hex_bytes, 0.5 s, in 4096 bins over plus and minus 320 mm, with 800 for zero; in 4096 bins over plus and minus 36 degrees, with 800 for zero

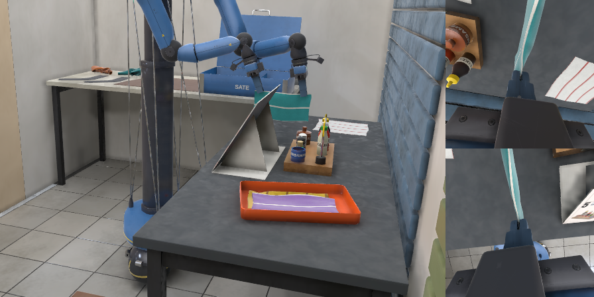R 178 357 2083, 36 93 -9, -23 0 -97, 2. L 366 359 2040, 20 98 -5, 24 0 97, 2. Base. Camera 568, 1 29 96, 100 -4 0

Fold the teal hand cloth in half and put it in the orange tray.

800800800800800800FE2800800800800800800FB65455F6815
